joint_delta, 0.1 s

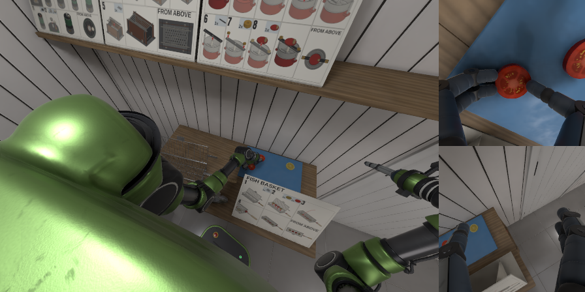R joints 21 23 122 49 -104 94, 626 -321 1332, 66 -11 -74, -17 -99 0, 126, tips 0 -75 146, 12 74 147, -12 74 147. L joints -2 10 74 31 -48 134, 594 151 915, 7 -5 -100, 81 -57 9, 37, tips 0 28 129, 12 -26 130, -12 -27 130. Torso joints 827. Base. Camera 92 43 1822, 46 35 -82, 60 -80 0

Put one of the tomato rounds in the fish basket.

Rt500500500i500500500m500500500 L503489531496487506484t500494498i500504500m500505500 B500500500
